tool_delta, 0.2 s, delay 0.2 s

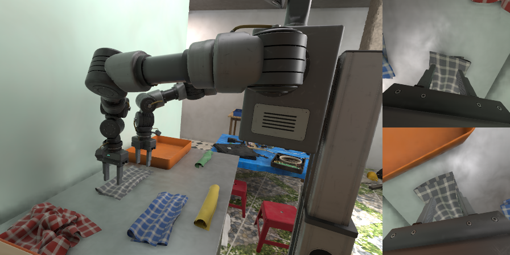R -199 389 920, 0 100 0, 89 0 -46, 51. L -273 389 732, 0 100 0, -93 0 37, 51. Base. Camera 452, 2 21 98, 100 -8 0

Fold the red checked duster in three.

R479506492500500531495 L493522492500500512495 B500500500
